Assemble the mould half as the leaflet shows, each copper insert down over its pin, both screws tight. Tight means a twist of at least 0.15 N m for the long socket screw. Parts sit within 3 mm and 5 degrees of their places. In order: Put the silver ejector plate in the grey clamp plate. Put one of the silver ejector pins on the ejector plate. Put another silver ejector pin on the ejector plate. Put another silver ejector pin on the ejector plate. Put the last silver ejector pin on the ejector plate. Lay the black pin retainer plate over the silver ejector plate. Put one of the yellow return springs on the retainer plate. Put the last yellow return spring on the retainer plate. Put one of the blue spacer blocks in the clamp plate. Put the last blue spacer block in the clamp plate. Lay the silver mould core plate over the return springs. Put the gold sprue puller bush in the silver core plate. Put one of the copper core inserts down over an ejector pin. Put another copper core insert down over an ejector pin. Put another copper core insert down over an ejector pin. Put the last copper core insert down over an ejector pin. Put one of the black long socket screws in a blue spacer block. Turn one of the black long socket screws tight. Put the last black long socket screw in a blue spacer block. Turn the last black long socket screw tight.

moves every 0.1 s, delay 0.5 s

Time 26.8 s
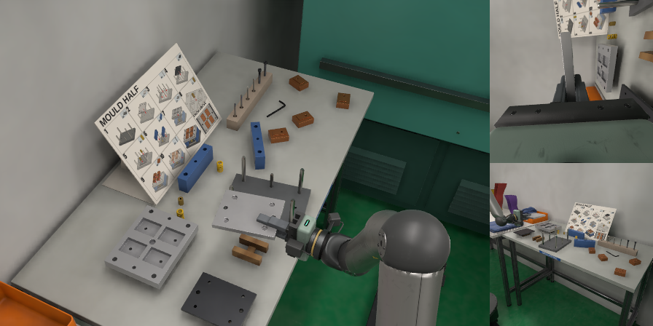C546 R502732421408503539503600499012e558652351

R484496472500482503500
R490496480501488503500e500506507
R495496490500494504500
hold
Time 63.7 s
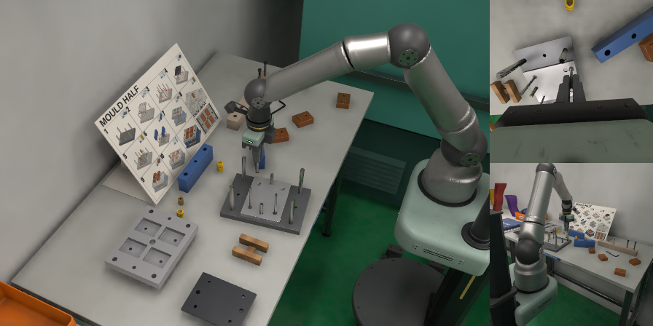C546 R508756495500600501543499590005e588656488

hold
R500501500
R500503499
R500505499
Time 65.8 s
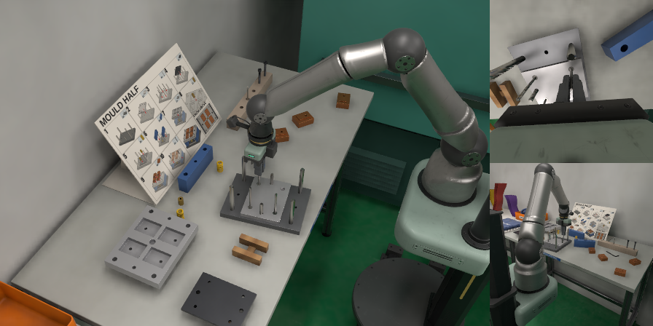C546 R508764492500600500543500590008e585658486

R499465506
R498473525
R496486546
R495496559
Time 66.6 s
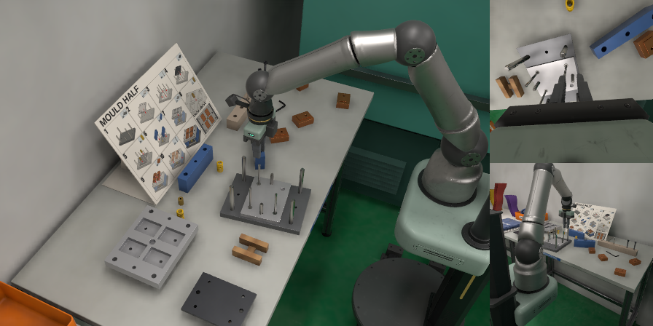C546 R507748503500600500543500590020e590655490

R496503561
R495503562
R495502562
R496502561
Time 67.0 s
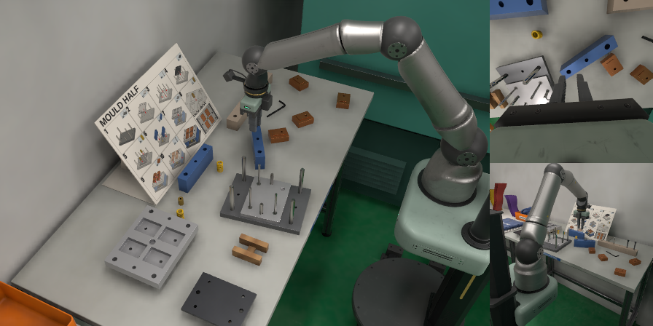C546 R506749527500600500543500590020e587658498

R496502560
R496504559
R495506555
R497512538
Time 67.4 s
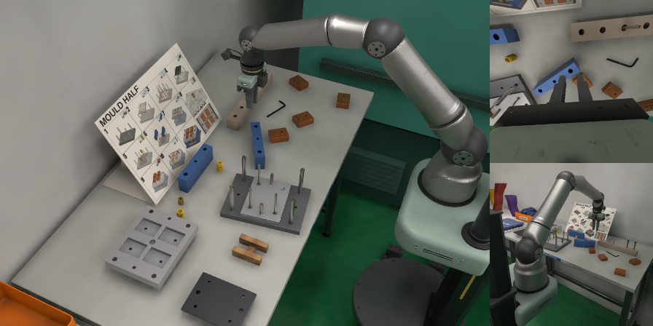C546 R503750558500600500543500590020e580669515

R499518518
R499513505
hold
hold
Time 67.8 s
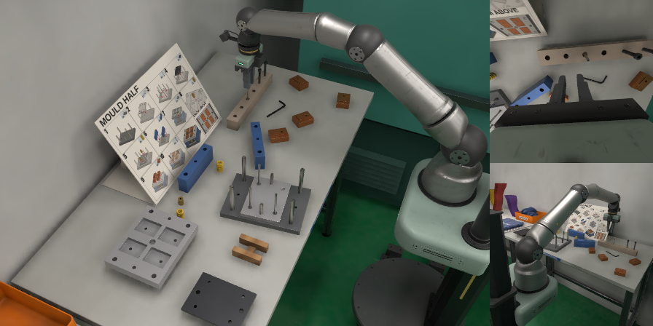C546 R502751581500600500543500590020e576680526

hold
R500507500
R500515500
R500520500
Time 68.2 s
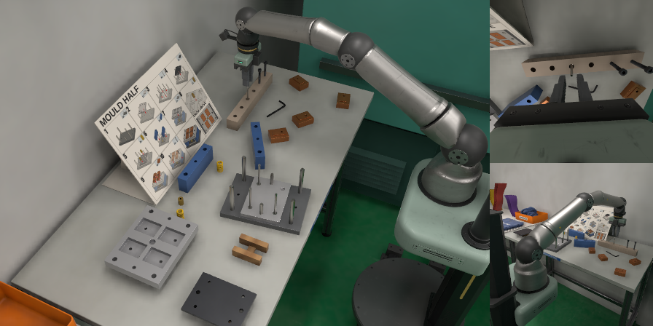C546 R501756589500600500543500590020e573690534

R500521500
R500519500
R500515500
R500509500
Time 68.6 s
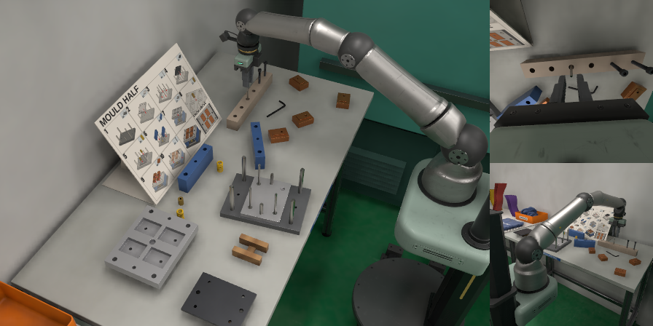C546 R501760589500600500543500590020e573690534

R500504500500500500480
hold
hold
hold
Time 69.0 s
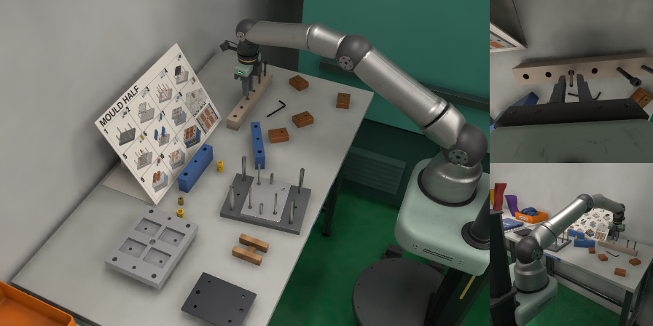C546 R502767588500600500543500590020e572692534

R500498500
R500490500
R500479500
R500470498
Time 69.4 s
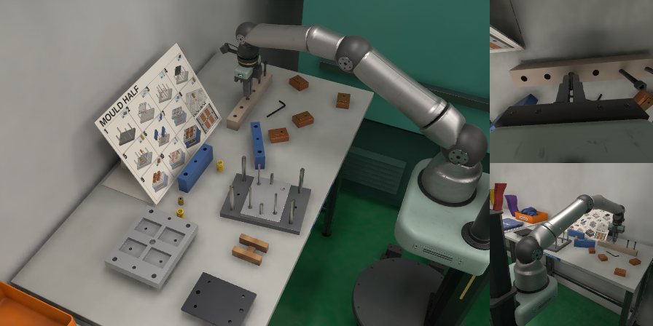C546 R501769588500600500543500590005e572692534

R502466493
R506473475
R511485455
R513494444
R514499442
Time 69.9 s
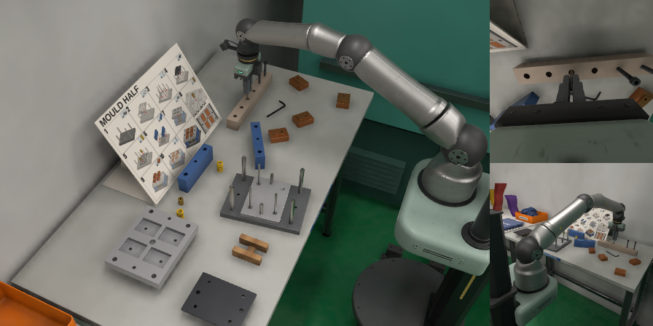C546 R501764588500600500543500590005e572691534

R514500442
R514500442
R514500442
R514501442
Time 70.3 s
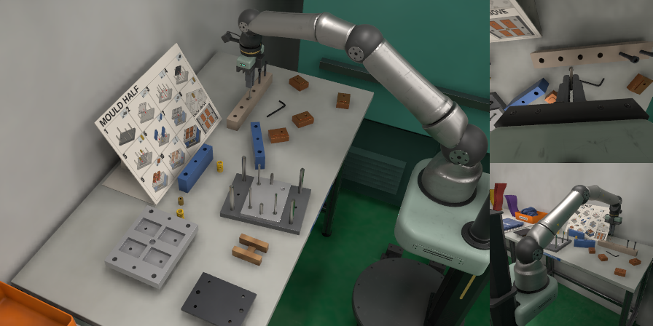C546 R504753578500600500543500590005e577678526

R514501442
R514501442
R514500442
R514500442
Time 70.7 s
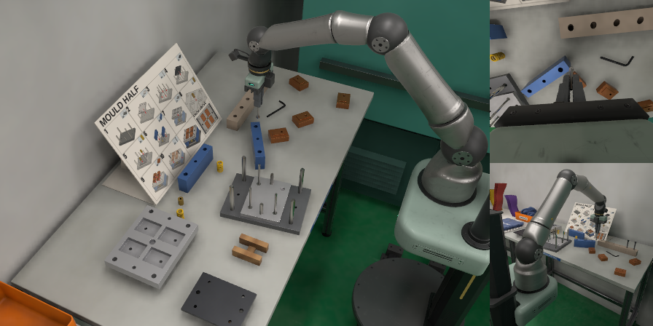C546 R510753552500600501543500590005e585662511

R513500442
R513502443
R513506447
R511511454e505497482
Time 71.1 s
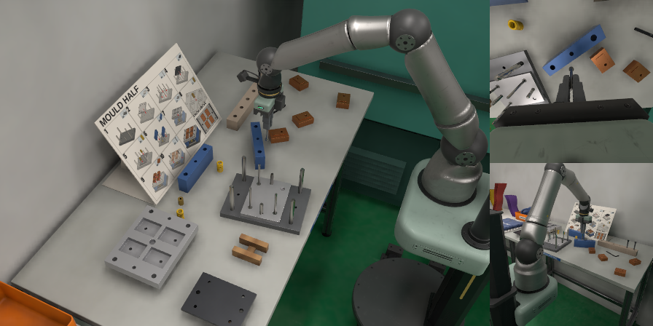C546 R516753526500600501543500590005e593654499

R507516470
R503518488
R501512498
R500504500
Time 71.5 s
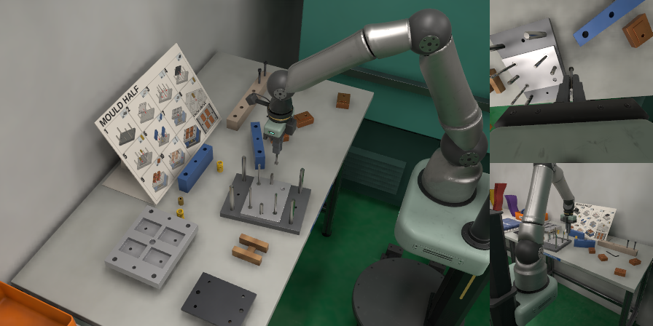C546 R522754501500600501543499590005e600649490

hold
hold
R500501500
R500502500
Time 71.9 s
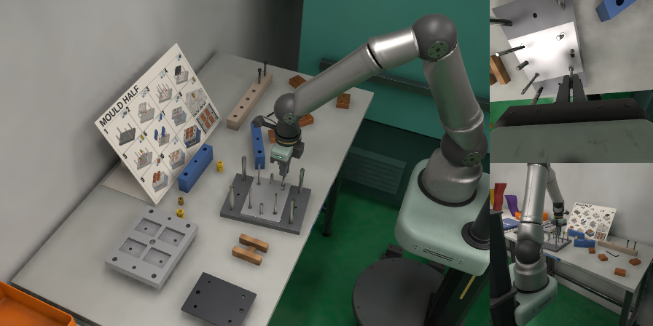C546 R526761487500600500543499590005e599649484

R499504500
R500505500
R500505500
R500505501
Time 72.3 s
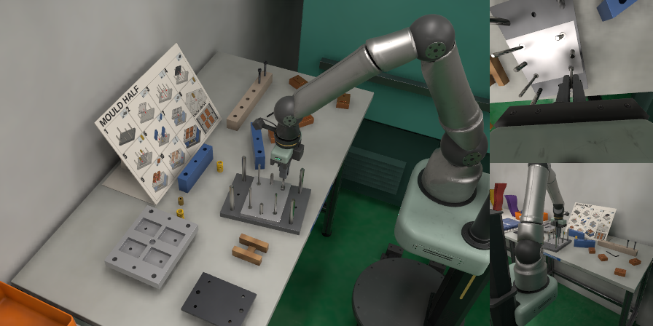C546 R526761487500600500543500590005e599649484

R500504501
R500500500
hold
hold
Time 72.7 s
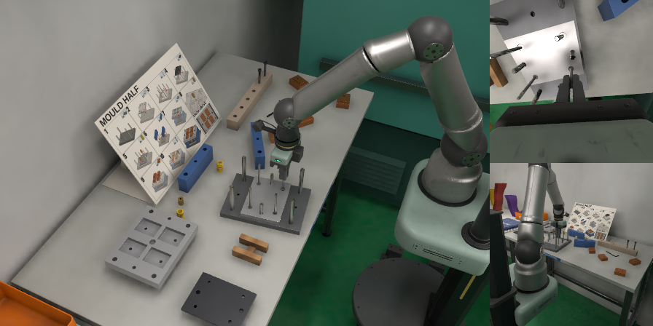C546 R526763487500600500543500590005e598650484

hold
hold
hold
R500500500500500500515
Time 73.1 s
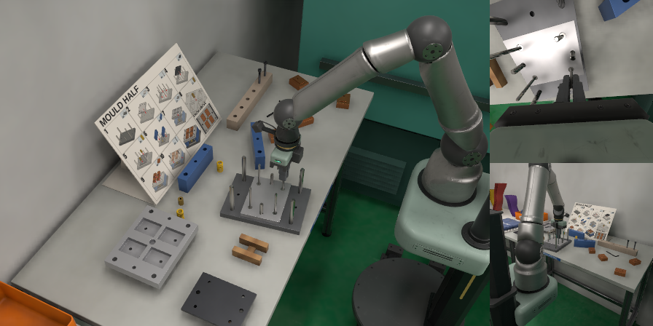C546 R525764487500600500543500590005e597650484

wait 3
R500499500
R500491500
R500479500
R500467500
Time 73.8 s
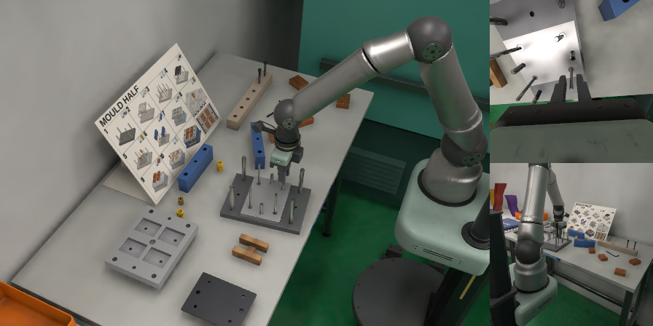C546 R525764487500600500543500590020e597650484

R500459501
R502456511500502502500
R503458525499504505500
R500472542497507508500
R494489556497509511500
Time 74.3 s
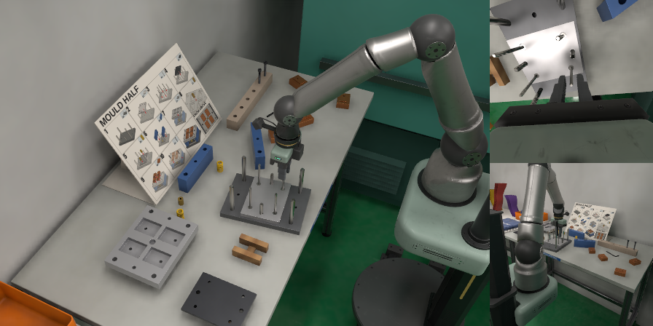C546 R525759487500600500543500590020e600649484

R493497564497510512500
R497498565497509512500
R502498565498509511500
R507498564498508510500
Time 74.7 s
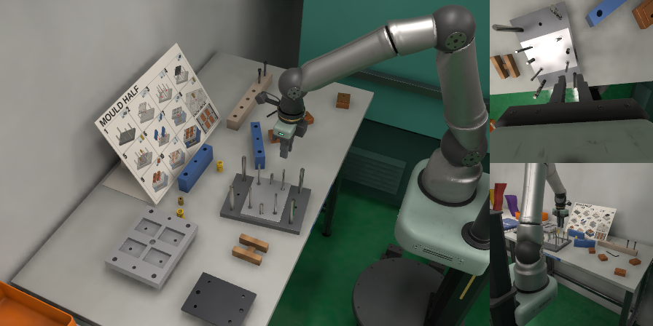C546 R526741492496600500546502589020e610644487

R513498563498508510500
R519498562498508510500
R524498559498508510500
R528498557498508510500
